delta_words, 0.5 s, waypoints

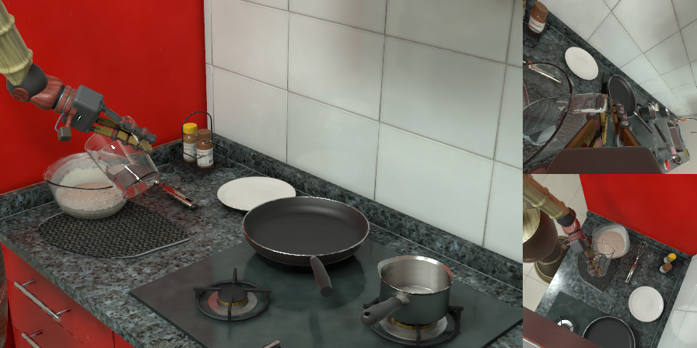R -254 661 1661, 85 51 11, 49 -73 -47, 8. Camera 898, 0 41 91, 100 0 0

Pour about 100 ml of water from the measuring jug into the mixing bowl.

R left 8 up 11 away 7 tipnear 5 tipright 6 close 8
